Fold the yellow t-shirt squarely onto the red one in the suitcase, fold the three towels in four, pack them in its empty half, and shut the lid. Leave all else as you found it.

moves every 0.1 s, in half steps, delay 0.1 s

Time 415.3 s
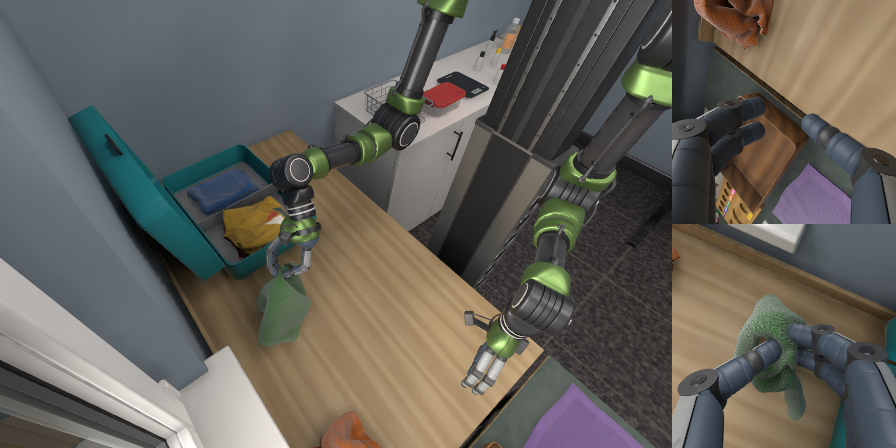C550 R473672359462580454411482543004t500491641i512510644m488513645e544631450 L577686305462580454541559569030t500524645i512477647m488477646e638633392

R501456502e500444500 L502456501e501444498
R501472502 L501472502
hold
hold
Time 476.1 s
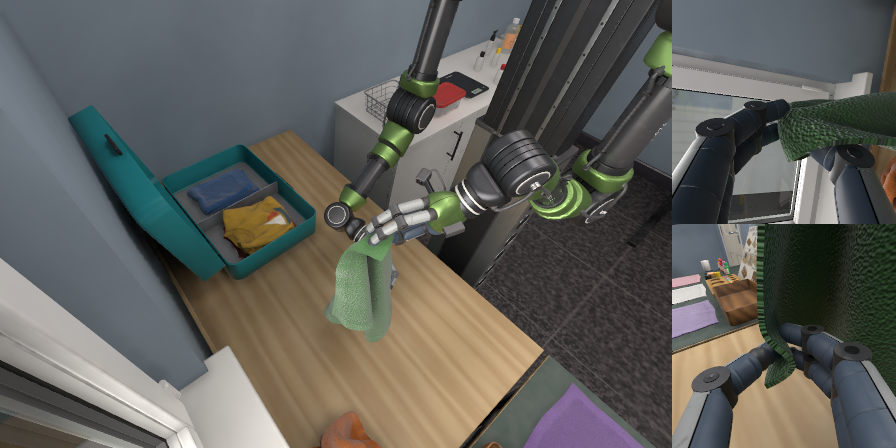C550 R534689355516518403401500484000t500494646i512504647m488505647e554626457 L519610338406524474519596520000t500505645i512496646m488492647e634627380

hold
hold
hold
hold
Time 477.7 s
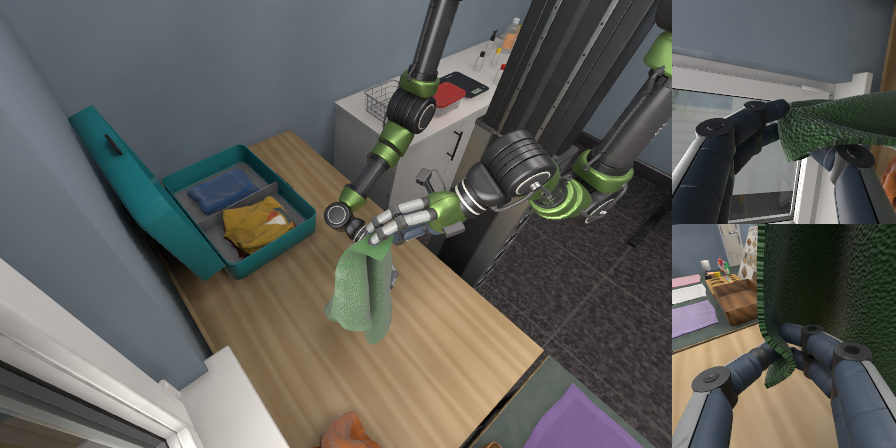C550 R534689355516518403401500484000t500494646i512504647m488505647e554626457 L519610338406524474519596520000t500505645i512496646m488492647e634627380

hold
hold
hold
hold
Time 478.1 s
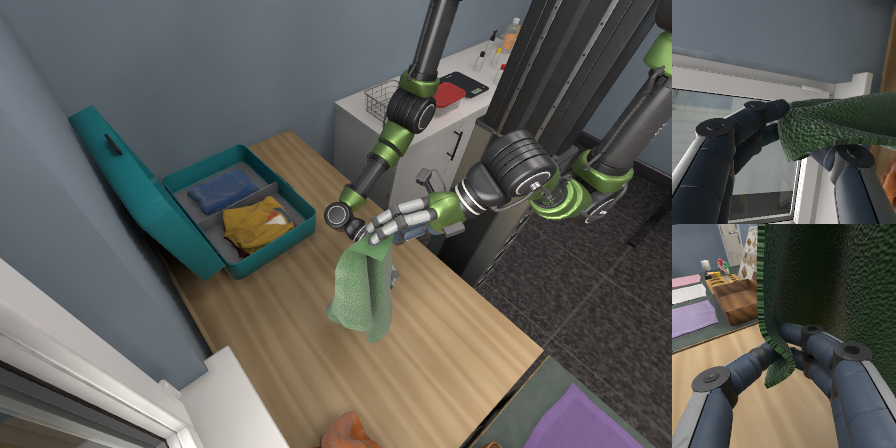C550 R534689355516518403401500484000t500494646i512504647m488505647e554626457 L519610338406524474519596520000t500505645i512496646m488492647e634627380

hold
hold
R493490509503502503500 L504498499
R485480516506504508500 L507500496
R476468526511506512500 L510500493
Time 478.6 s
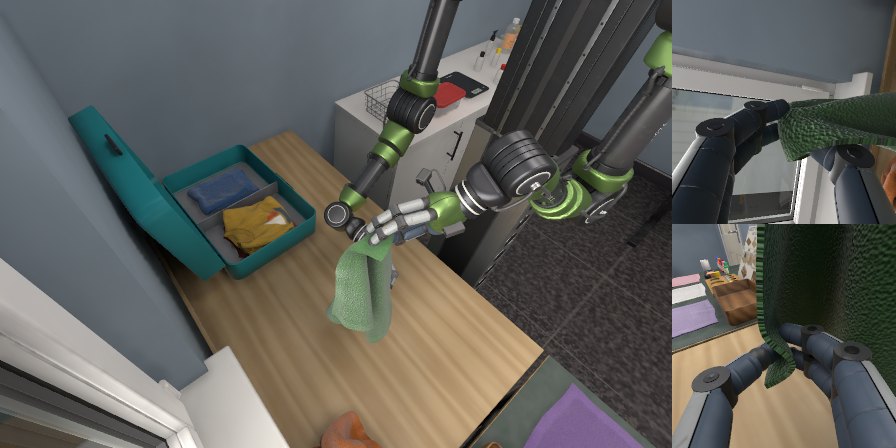C550 R533688356515519403401499484000t500494646i512504647m488505647e555626459 L520610337406524474519596520000t500505645i512496646m488492647e634627380

R470460531514508516500 L511500491
R467454534517510520500 L512500489
R462450537519512520500 L512500489
R460448538519512520500 L512502487
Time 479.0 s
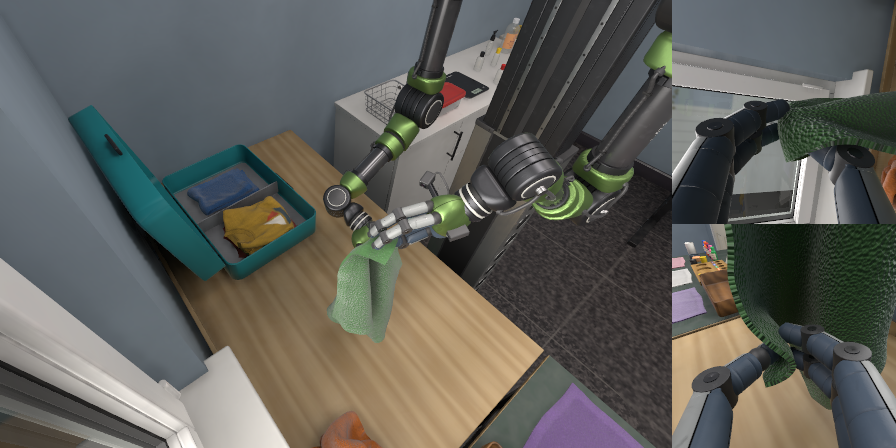C550 R528682361508529405401491488000t500494645i512504647m488505647e562627466 L521610336406524474519596520000t500505645i512496646m488492647e634627381

R458448538519512520500 L514502487
R460448538519512520500 L514502487
R460448538521512521500 L514502487
R460450538521512521500 L514502487
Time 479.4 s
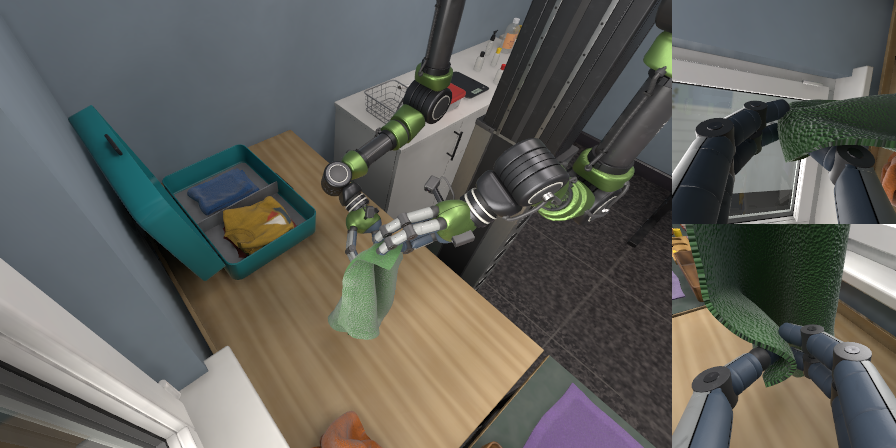C550 R521674367499540408402481493000t500494645i512504646m488505647e568627471 L523611333406524474519596520000t500505645i512496646m488492647e635627381

R460450538521512521500 L514504487
R456452537519512522500 L514510487503496497500
R457452535521512523500 L515518485505492495500
R455454535522512525500 L516526488510488493500
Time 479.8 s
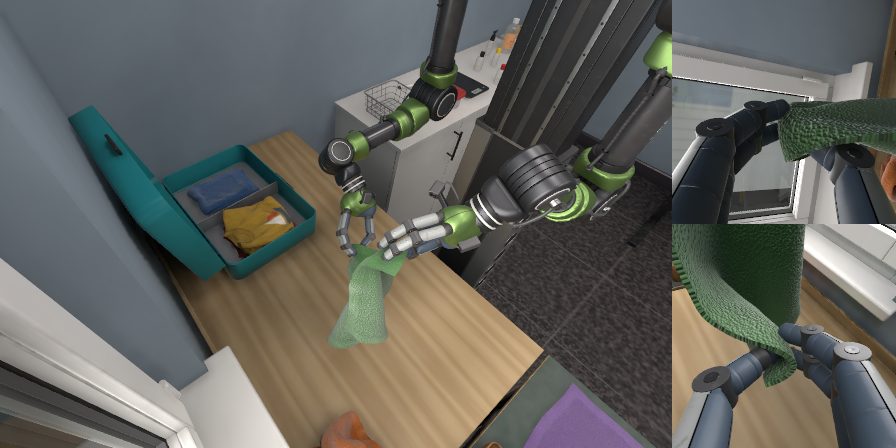C550 R514667373488549414405470496000t500494645i512504646m488505647e572626473 L525613331407525473519596522000t500505645i512496646m488492647e635627382

R453454534524512526500 L518532487513484489500
R451456534524514526500 L520536489514482487500
R451458532524514526500 L520540489516480486500
R451458532524514526500 L518542488516480486500
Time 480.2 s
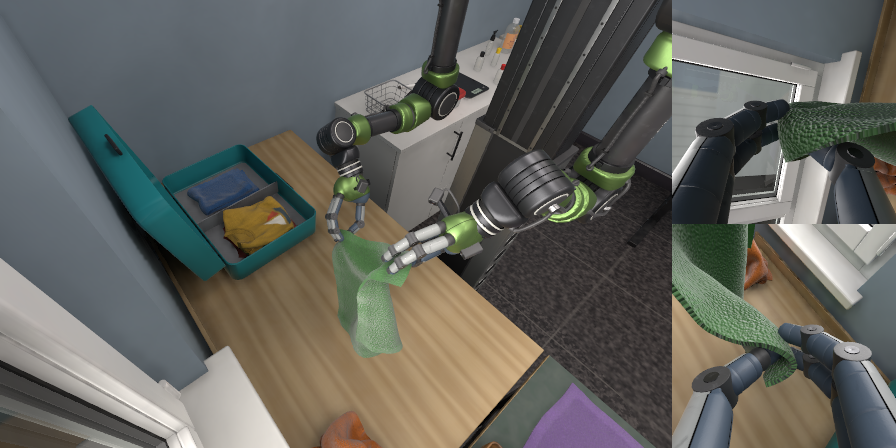C550 R506660379475557422409458498000t500494645i512504646m488505647e573626474 L528618329411533467523592531000t500505645i512496646m488492647e636627382

R451458532524514526500 L518542488516480486500
R452460530526514526500 L518544488516480488500
R452462528526514526500 L520546489516480488500
R457466525524514524500 L519550491516478486500
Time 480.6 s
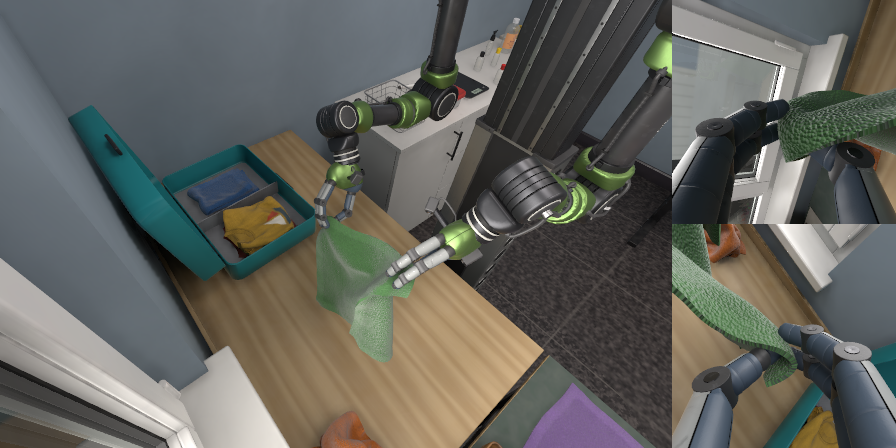C550 R497654383461563433416446498000t500494645i512504646m488505647e571626473 L530626326418542461525587541000t500505645i512496646m488492647e636627382

R460470522523512523500 L517554492519478485500
R464474517521512521500 L514560494519476485500
R467478513519510520500 L514564496519476485500
R470480510519512520500 L513564498519476485500
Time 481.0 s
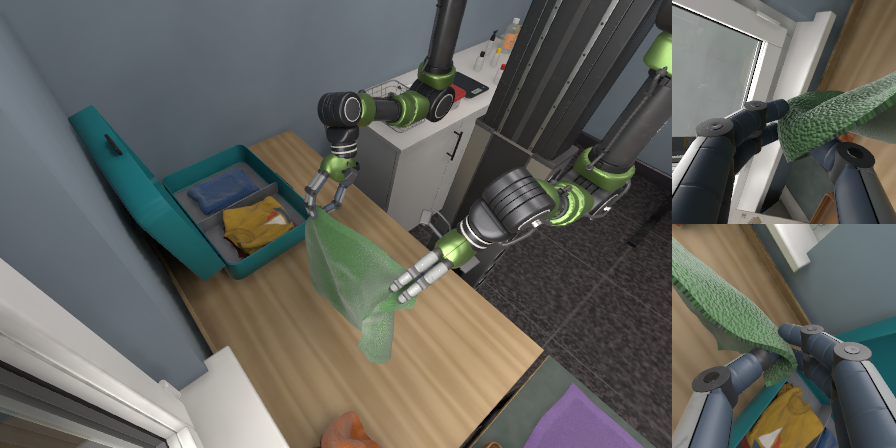C550 R491650387450565443423437496000t500494645i512504646m488505647e569627471 L533635325427553456526581553000t500505645i512496646m488492647e636627382

R474484509517510520500 L511562497519476485500
R479486509516510517500 L511556497518478487500
R481488507513508514500 L509548498513482489500
R488492505 L506532500510490493500
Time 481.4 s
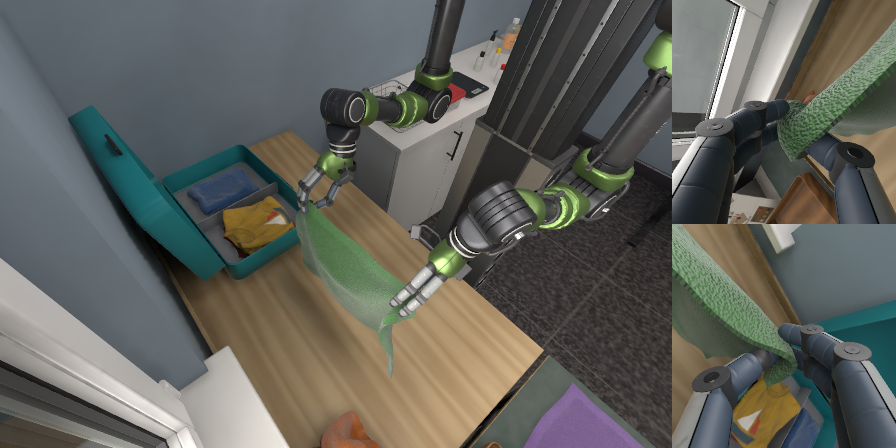C550 R486648388441565452429430494000t500494645i512504646m488505647e567627470 L534645324437562453525573564000t500505645i512496646m488492647e635627381

R493494502 L504516501
L504506501502498499500
hold
hold
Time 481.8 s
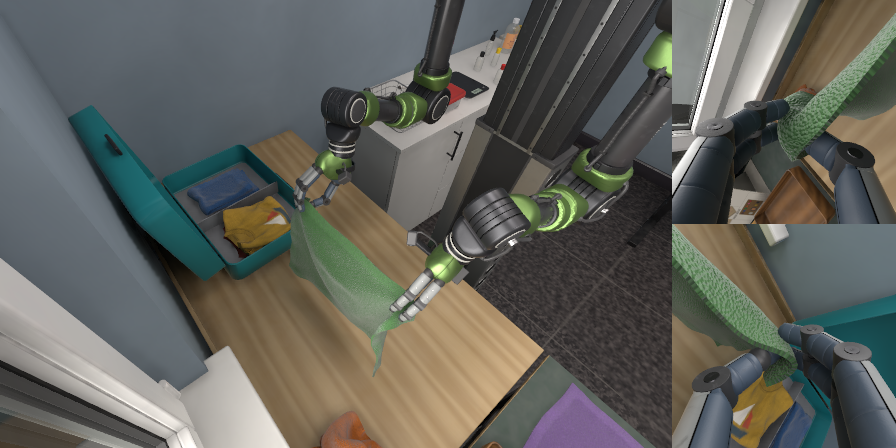C550 R485647388439564454430429494000t500494645i512504646m488505647e566627470 L535648324439564454524571566000t500505645i512496646m488492647e634627381

L502498501
hold
hold
hold
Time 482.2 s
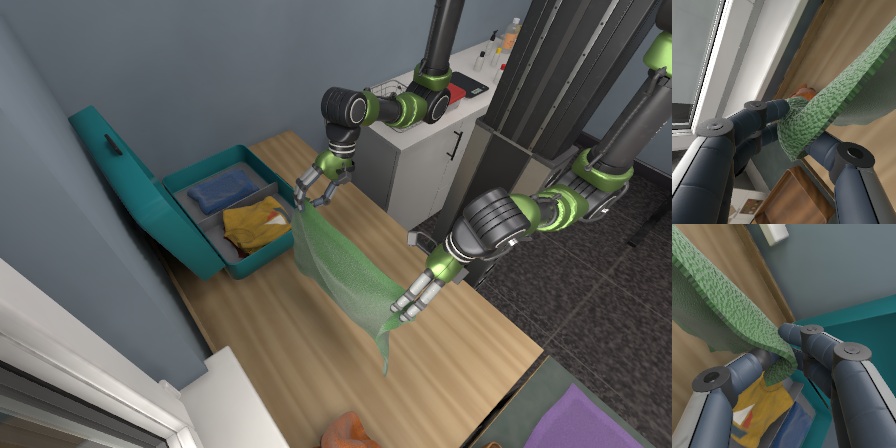C550 R485647388439564454430429494000t500494645i512504646m488505647e566627470 L535648324439564453524571566000t500505645i512496646m488492647e634627381

L502498501
hold
hold
hold
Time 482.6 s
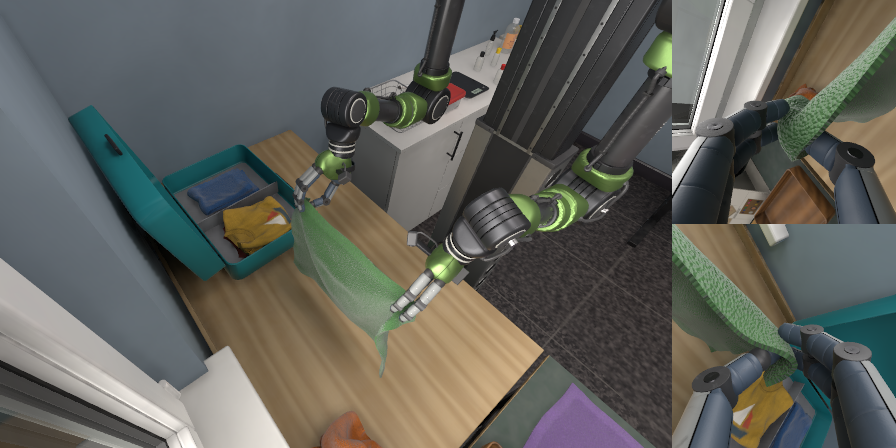C550 R485647388439564454430429494000t500494645i512504646m488505647e566627470 L535647324439564453524571566000t500505645i512496646m488492647e634627381

hold
hold
hold
hold
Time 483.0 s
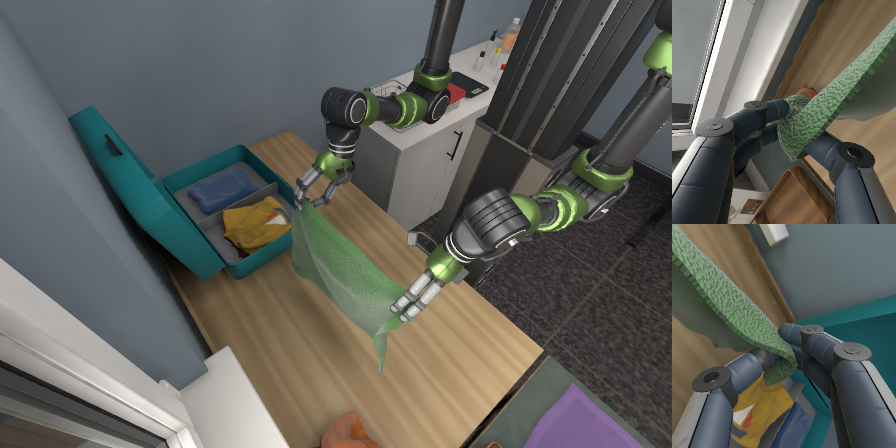C550 R485647388439564454430429494000t500494645i512504646m488505647e566627470 L535647324439564453524571566000t500505645i512496646m488492647e634627381

hold
hold
hold
hold
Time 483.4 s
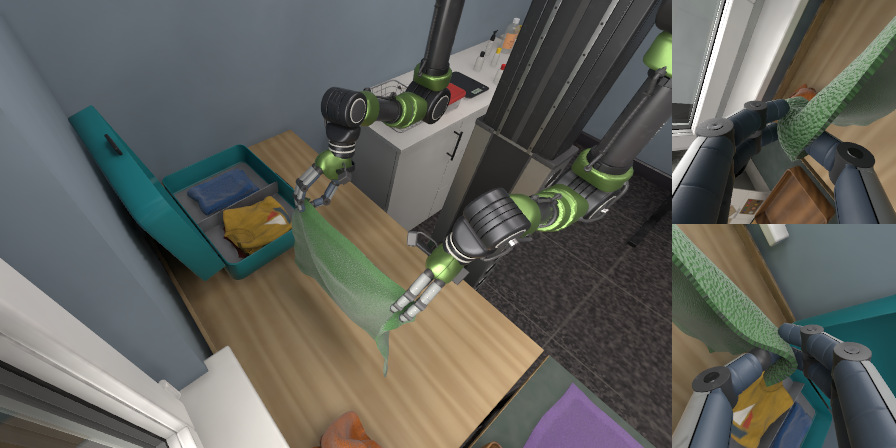C550 R485647388439564454430429494000t500494645i512504646m488505647e566627470 L535647324439564453524571566000t500505645i512496646m488492647e634627381

hold
hold
hold
hold
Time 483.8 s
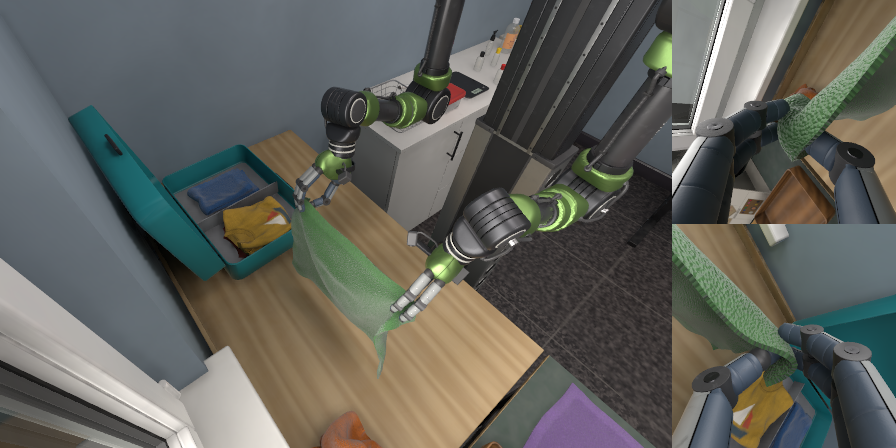C550 R485647388439564454430429494000t500494645i512504646m488505647e566627470 L535647324439564453524571566000t500505645i512496646m488492647e634627381

hold
hold
hold
hold
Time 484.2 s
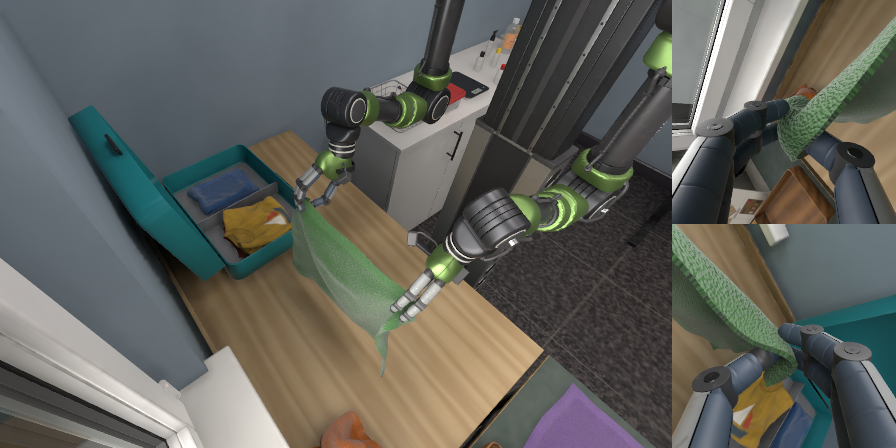C550 R485647388439564454430429494000t500494645i512504646m488505647e566627470 L535647324439564453524571566000t500505645i512496646m488492647e634627381

hold
hold
hold
hold
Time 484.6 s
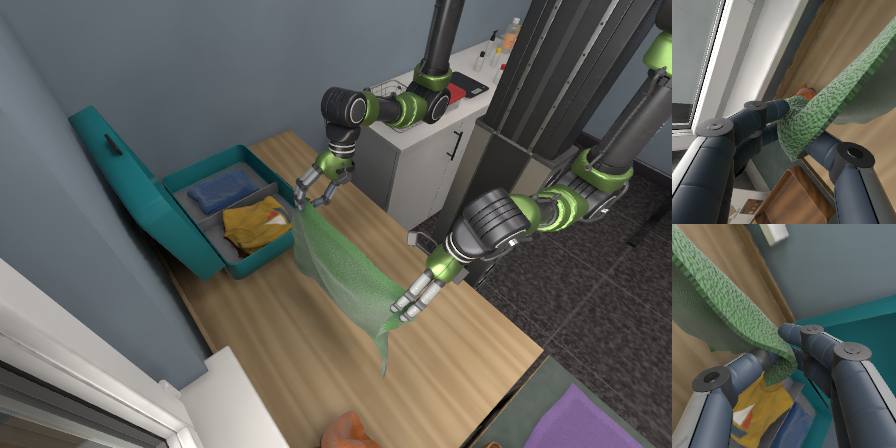C550 R485647388439564454430429494000t500494645i512504646m488505647e566627470 L535647324439564453524571566000t500505645i512496646m488492647e634627381

hold
hold
hold
hold
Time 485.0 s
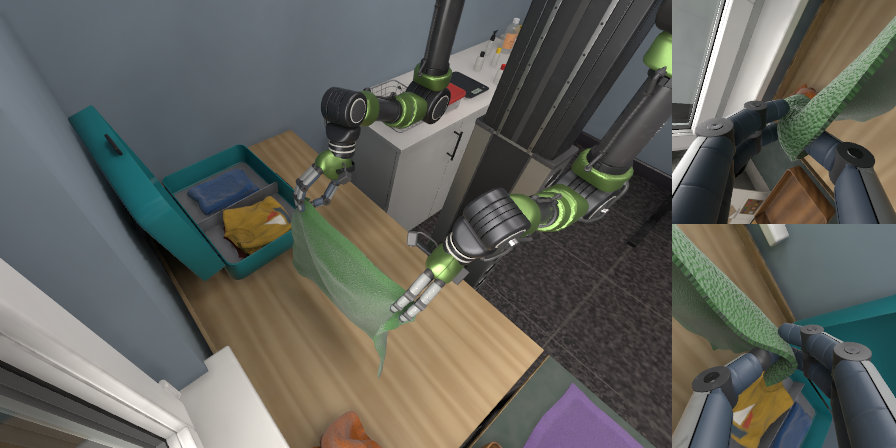C550 R485647388439564454430429494000t500494645i512504646m488505647e566627470 L535647324439564453524571566000t500505645i512496646m488492647e634627381

hold
hold
hold
hold
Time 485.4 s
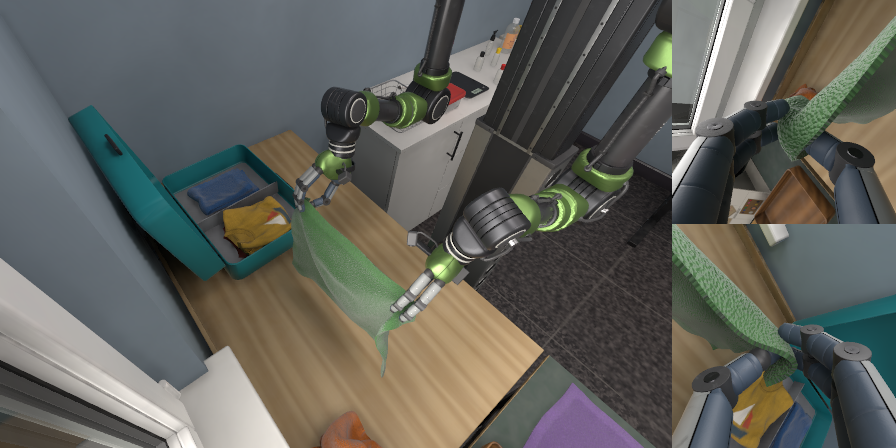C550 R485647388439564454430429494000t500494645i512504646m488505647e566627470 L535647324439564453524571566000t500505645i512496646m488492647e634627381

hold
hold
hold
hold
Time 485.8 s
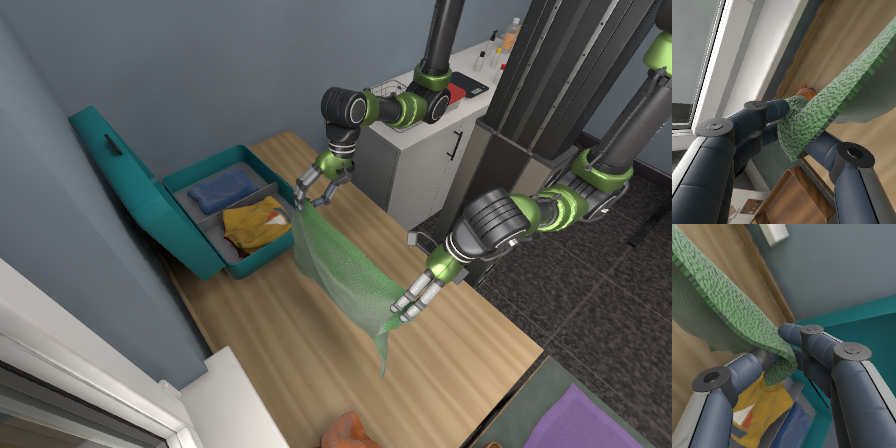C550 R485647388439564454430429494000t500494645i512504646m488505647e566627470 L535647324439564453524571566000t500505645i512496646m488492647e634627381

hold
hold
hold
hold
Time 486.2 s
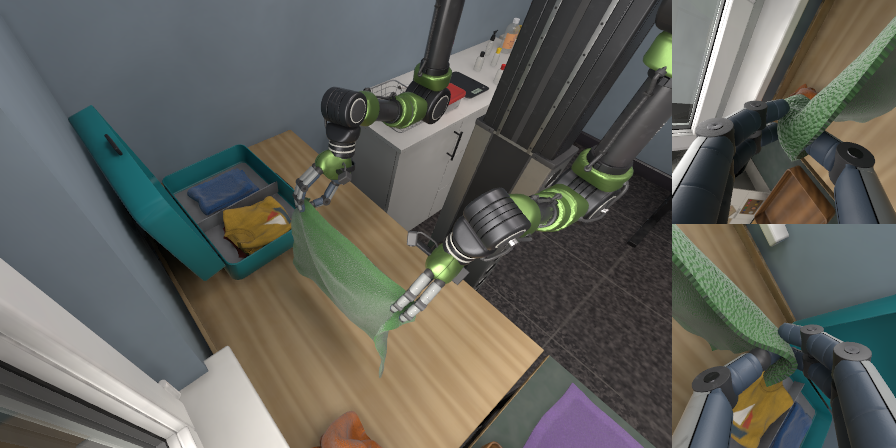C550 R485647388439564454430429494000t500494645i512504646m488505647e566627470 L535647324439564453524571566000t500505645i512496646m488492647e634627381

hold
hold
R499514502 L500512500
R498530501 L501528498
R499546504502500499500 L501546496501500498500
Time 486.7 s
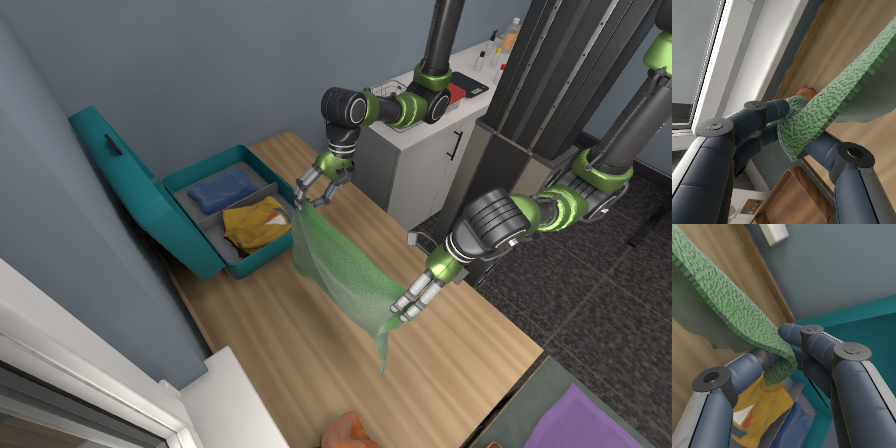C550 R485648388439564454430429494000t500494645i512504646m488505647e566627470 L535648324439564453524571566000t500505645i512496646m488492647e634627381

R501556504 L505556497503500497500
R506560508504500495500 L510560503504500495500
R513564514506500493500 L518562511506500493500
R523560521507500490500 L526560518507500490500
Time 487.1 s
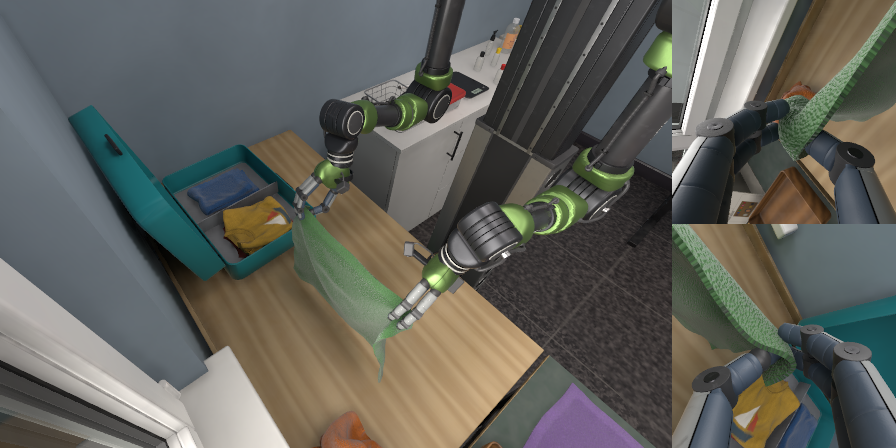C550 R485657389440566454429430493000t500494645i512504646m488505647e568627471 L535657323440566454526570567000t500505645i512496646m488492647e636627382

R532556526509500490500 L534556526510500488500
R541548532510500488500 L541548531510500488500
R548540537510500488500t500533477 L548540537510500488500
R553534540510500488500 L553534540510500488500
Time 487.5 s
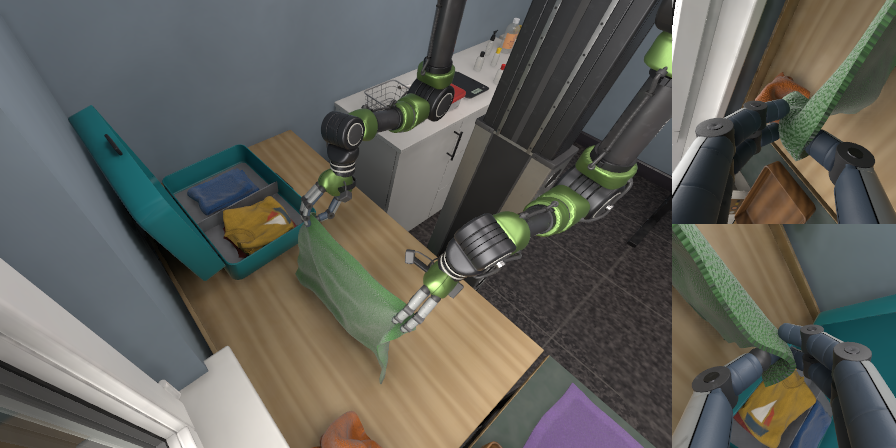C550 R490666393444571458425435490000t500494645i512504646m488505647e571626474 L540666327444571457530565570000t500505645i512496646m488492647e639626384

R556530543508500488500 L554530543510500488500
R556528543508500488500 L556528543509500490500
R556528543510500488500 L556528543507500490500
R554530543509500490500 L556530543508500488500
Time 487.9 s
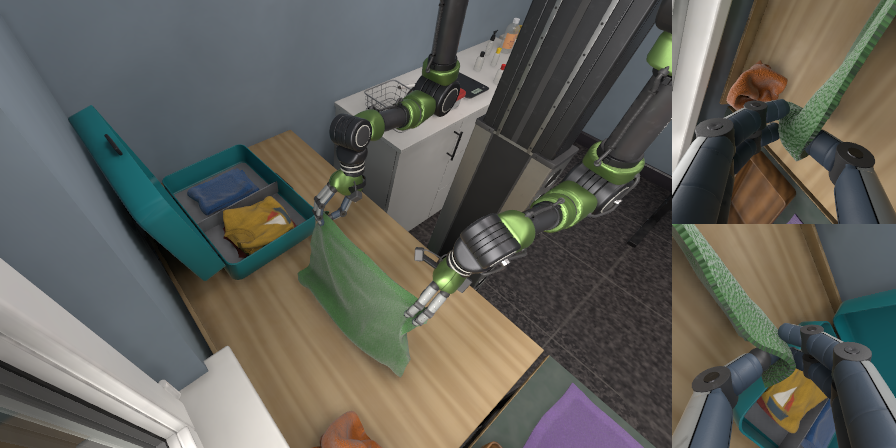C550 R498671399449577461421441487000t500494645i512504646m488505647e576625479 L549671334449577461533559573000t500505645i512496646m488492647e645625388

R554532543509500490500 L554532543508500488500
R554534543509500490500 L555534541510500488500
R555534541508500488500 L555536541509500490500
R553536540508500488500 L553536540509500490500
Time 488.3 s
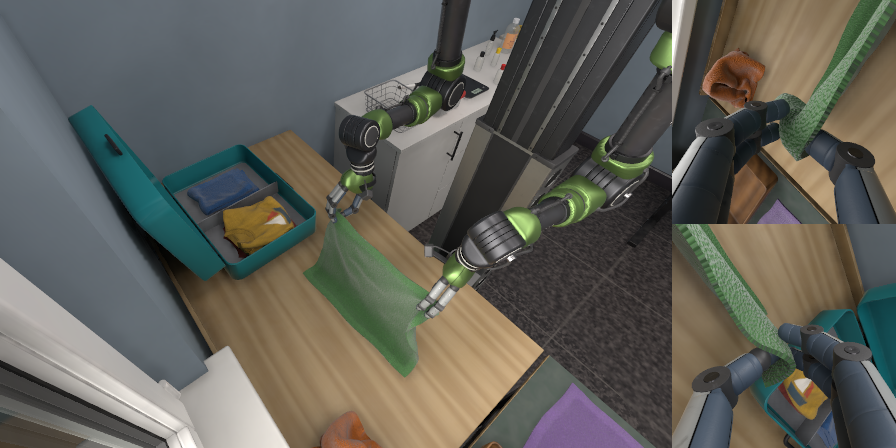C550 R507677406453581465418446484000t500494645i512504646m488505647e580623484 L557677340454581465537554576000t500505645i512496646m488492647e651623391

R553538540508500488500 L553538540509500490500
R549540539510500488500 L549540539510500488500
R548544537509500490500 L548544537510500488500
R544548534509500490500 L544548534508500488500
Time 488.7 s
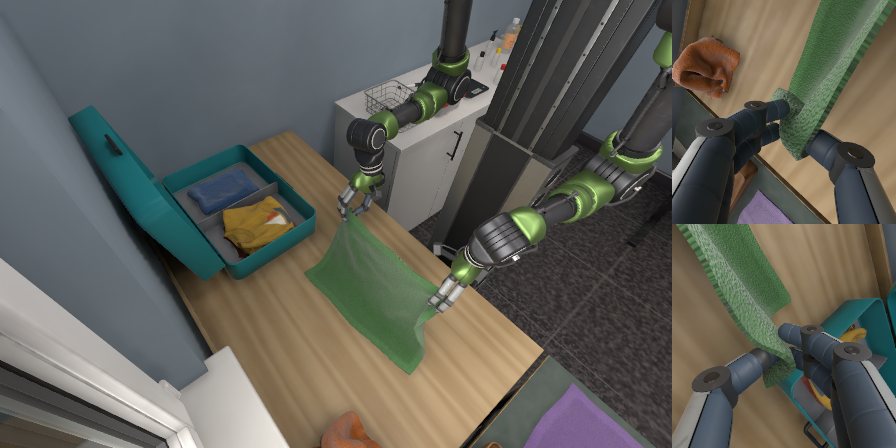C550 R515683412459586469414452482000t500494645i512504646m488505647e584622488 L566683347459586469540548578000t500505645i512496646m488492647e656621394

R541552530507500490500 L543552531507500490500
R537554529508500488500 L537554529507500490500
R534554526508500488500 L534554526509500490500
R531548523507500490500 L531548523509500490500
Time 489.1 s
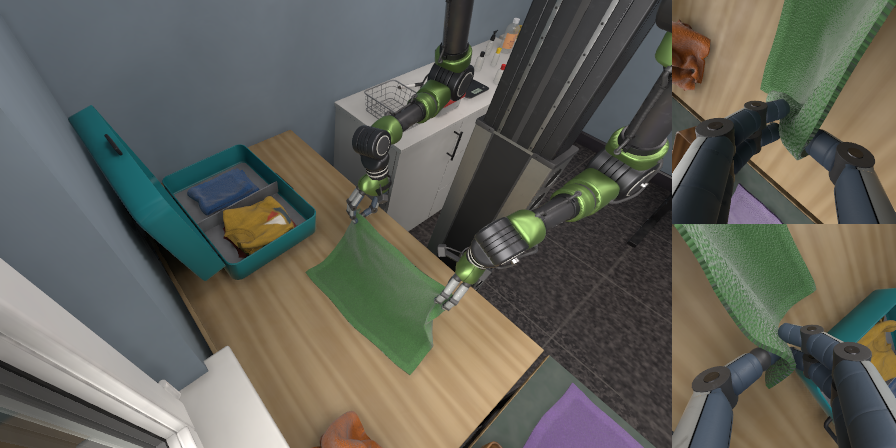C550 R522691417464589473412458480000t500494645i512504646m488505647e586621490 L572691352464589472542542580000t500505645i512496646m488492647e659620395

R526542520506500493500 L526540520
R517528513 L517528513
hold
hold
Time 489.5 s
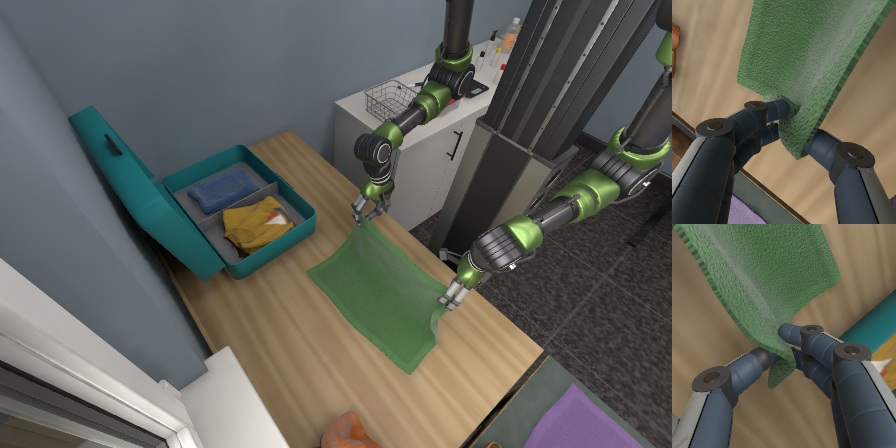C550 R526698420467591475410462479000t500494645i512504646m488505647e586620491 L576698355467591475544538581000t500506645i512496646m488492647e660620395

R502500501
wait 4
L500500500
hold
hold
R491500493501498498500 L491502493501500498500
R482502484503498497500 L485502485503500497500
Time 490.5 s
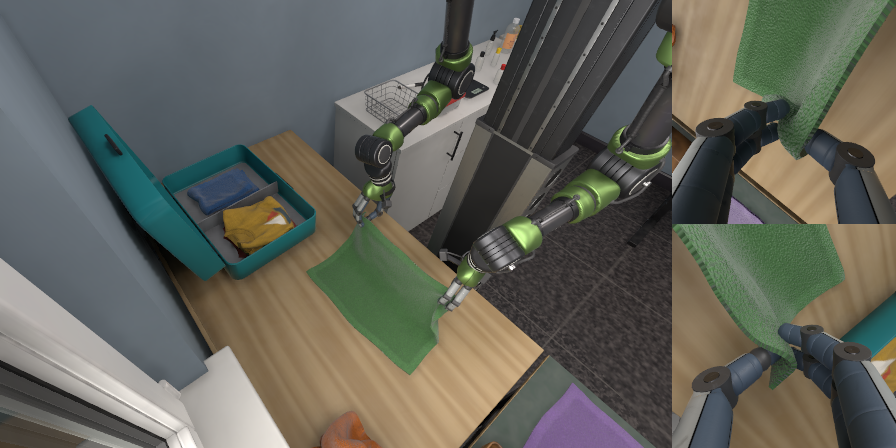C550 R526698420467591475410462478000t500494645i512504646m488505647e586620491 L576698355467591475544538581000t500506645i512496646m488492647e659620395

R470504475504498495500 L475504478504500495500
R463506469506498493500 L470506473506498493500
R460508466506498493500 L463508469507498491500
R457510463509498492500 L464510467509498492500
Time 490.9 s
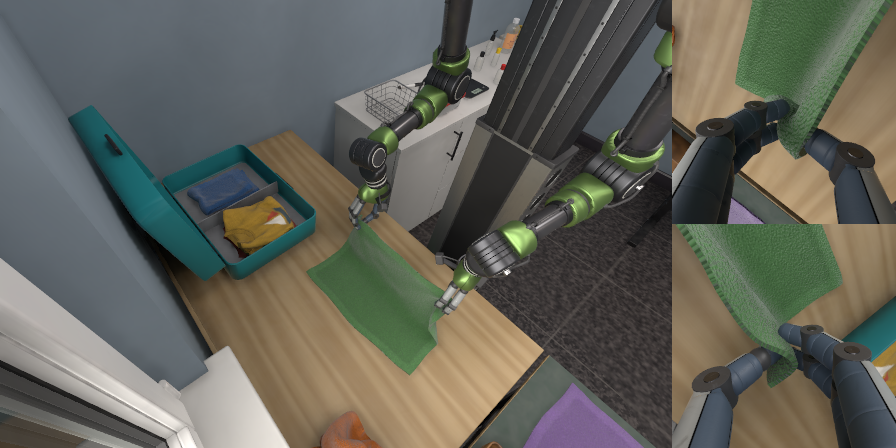C550 R522699417470593477409465477000t500494645i512504646m488505647e580623484 L572699351470593477545535582000t500506645i512496646m488492647e653623392

R457514463509498492500 L464514467509498492500
R457518461509498492500 L468518468509496492500
R459522463509496492500 L468522468509496492500
R460524464509496492500 L470524468507496491500
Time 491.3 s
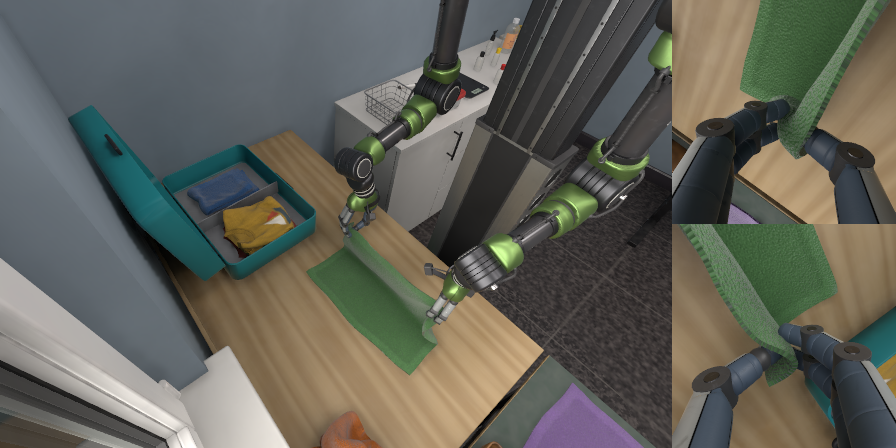C550 R515701411474595481408470474000t500494645i512504646m488505647e572626475 L567701346474595481545529585000t500506645i512496646m488492647e643625387

R460526466509496492500 L471526471507496491500
R462528466509496490500 L473528471507496490500
R464532467509496490500 L474532474509496490500
R466534467509496490500 L474534474509496490500
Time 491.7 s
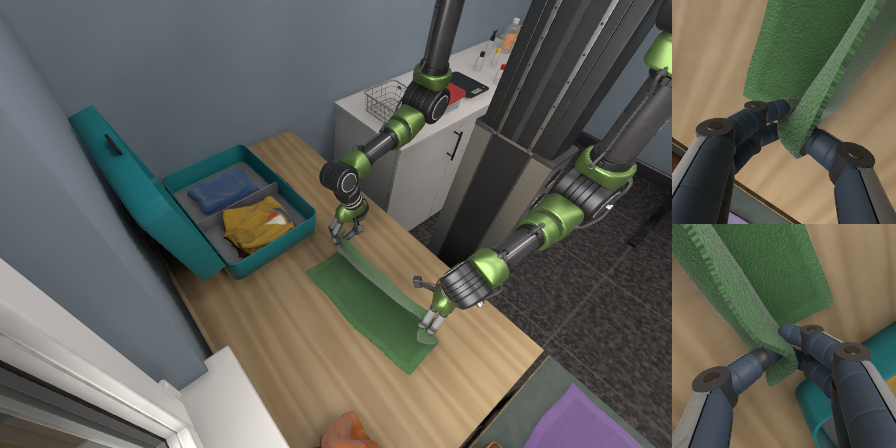C550 R508706405479597485408476471000t500494645i512504646m488505647e562627466 L562706341480597484544524587000t500506645i512496646m488492647e634627381

R467536470509496490500 L476538474509496490500
R467538470509496490500 L477538477509496490500
R468542472510496488500 L479540477510496488500
R470544473510496488500 L481542480510496488500
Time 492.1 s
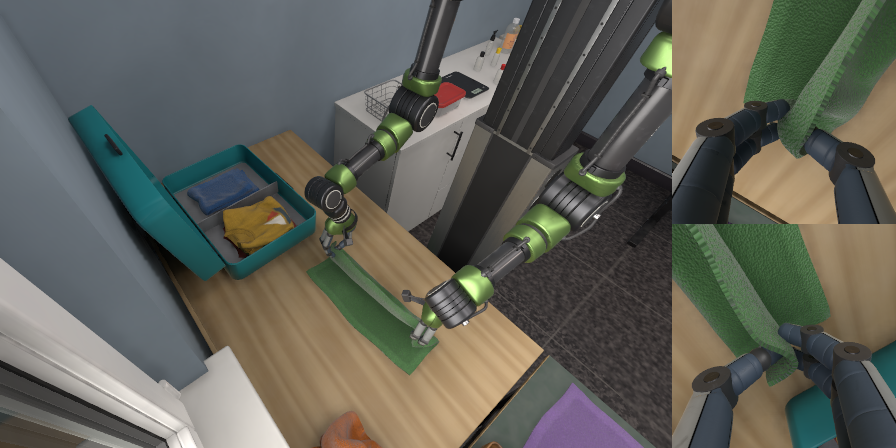C550 R503712400485598489407482467000t500494645i512504646m488505647e552626456 L558712337485598489543517589000t500506645i512496646m488492647e624627375

R474544476510496488500 L483542480510496488500
R477542479510498488500 L484544483510496488500
R482538482508498488500 L485540485510498488500
R487534488507500490500 L488534490
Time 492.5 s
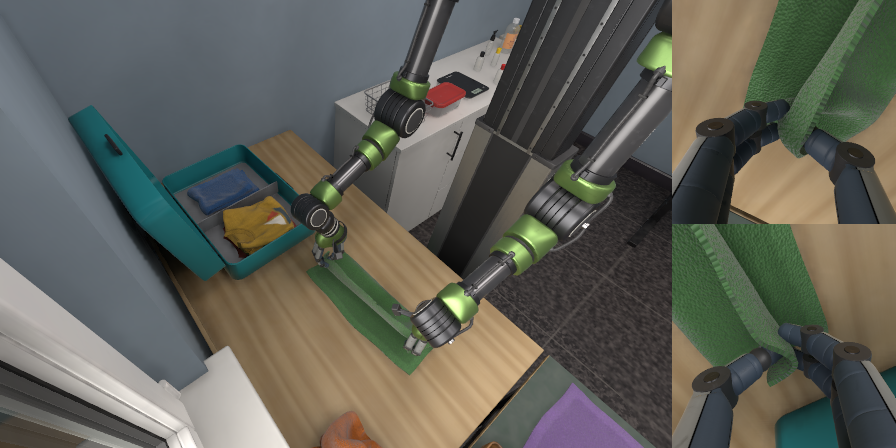C550 R499719396492600494407491465000t500495645i512504646m488505647e541622445 L555719334492600494542509590000t500506645i512496646m488492647e614625367

R491522493 L493522494505500495500
L499510498503500497500
hold
hold
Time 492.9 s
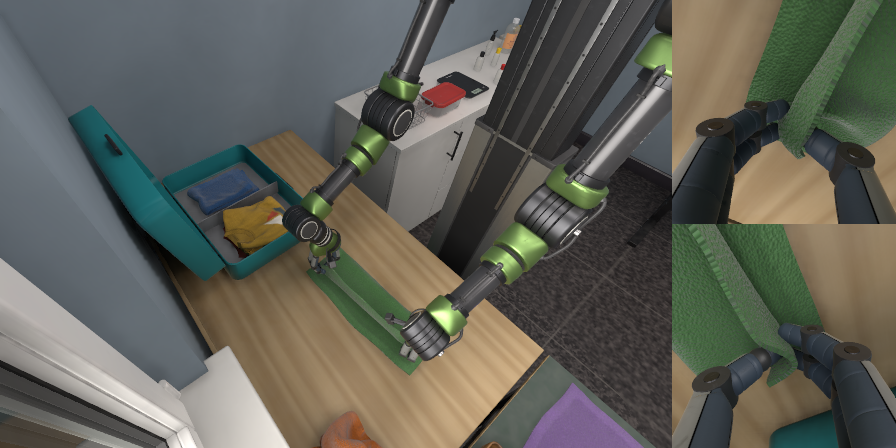C550 R497723395496600497407495465000t500495645i512504646m488505647e536620441 L554723333496600497542505590000t500506645i512496646m488492647e610624364

hold
L501500502
Rt500532478i500475485 Lt500467477m500528484
Rt500524485i500483490m500482489 Lt500475484i500517490m500520489
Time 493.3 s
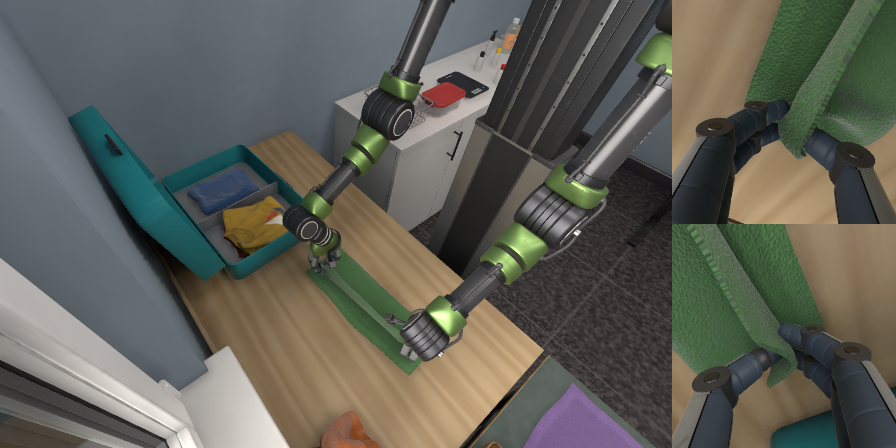C550 R497723395496600497407495465000t500495645i512504646m488505647e536620441 L554723333496600497542504590000t500506645i512496646m488492647e609624364

Rt500503496i500500497m500499497 Lt500496495i500499497m500503496
Rt500486500i500515500m500514499 Lt500514499i500485500m500489499
Rt500482501i500517500m500516500 Lt500518500i500482501m500487500
Rt500481502i500517501m500516501 Lt500519502i500482502m500485501
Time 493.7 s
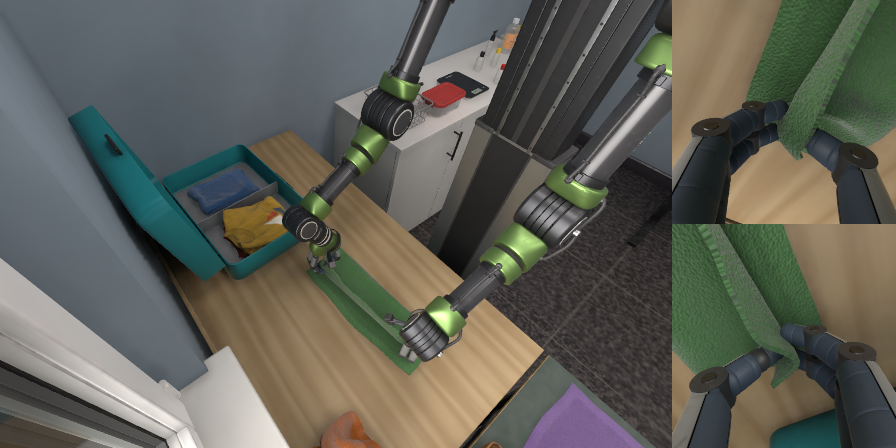C550 R497723395496600497407495465004t500490644i512510646m488511646e536620441 L554723333496600497542504590004t500510644i512490645m488489645e609624364

Rt500491501i500509501m500508501 Lt500509501i500491501m500492501
Rt500498500i500502500m500502500 Li500498500m500498500
Ri500499500 L500498500
R500498500m500499500 Lt500494499i500505499m500505499
